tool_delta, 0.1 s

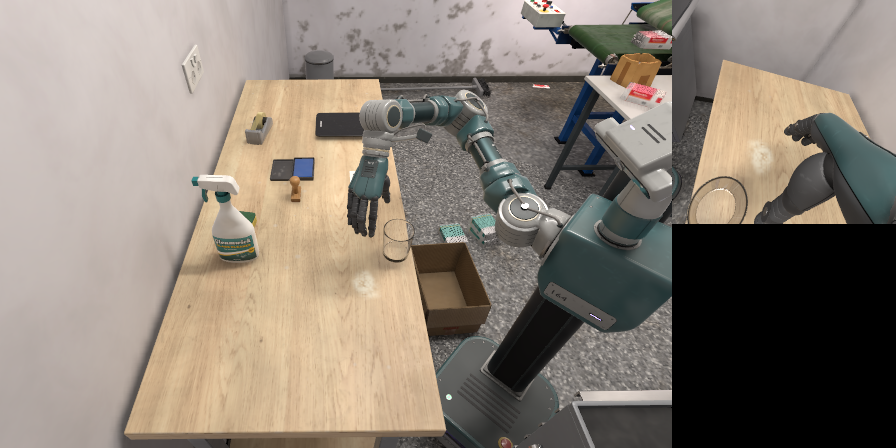R 97 621 634, 17 98 -5, -43 3 -90, 96, tips 15 -12 123, 21 106 124, 4 106 125, -13 107 122, -28 104 102. Camera 799, 0 72 70, 100 0 0

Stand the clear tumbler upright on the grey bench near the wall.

R509480523505512477500
